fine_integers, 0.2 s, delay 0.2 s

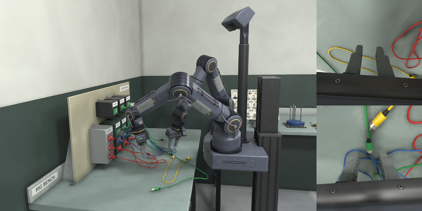R 364 -29 71, 23 -28 -93, 76 65 0, 34. L 468 253 108, -18 -8 -98, 37 -93 1, 22. Base. Camera 137 1500 574, 20 -97 -16, -98 -20 -2
36354,-2943,7123,11706,25399,-2211,3417,46792,25348,10793,30240,5822,-3065,2240,0,0,0

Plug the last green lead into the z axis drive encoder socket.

36682,-3427,5453,11747,25378,-2206,3417,46788,25343,10794,30249,5824,-3066,2240,20,1,-1
